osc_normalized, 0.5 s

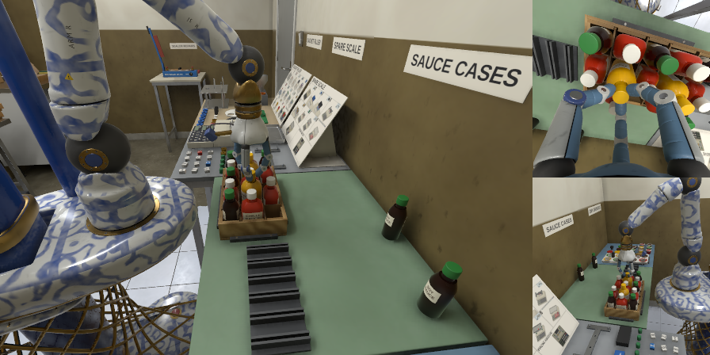R 371 -57 146, 0 -2 -100, 57 82 -1, 17, tips 0 -18 146, 14 8 146, -14 8 146. Base. Camera 180 -561 465, 36 77 -53, 91 -42 0

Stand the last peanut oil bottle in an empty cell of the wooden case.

[0.002, 0.002, -0.028, 0.000, 0.000, 0.000, 0.69, 0.000, -0.125, 0.055, 0.127, 0.085, 0.078, -0.132, 0.083, 0.083, 0.000, 0.000, 0.000]
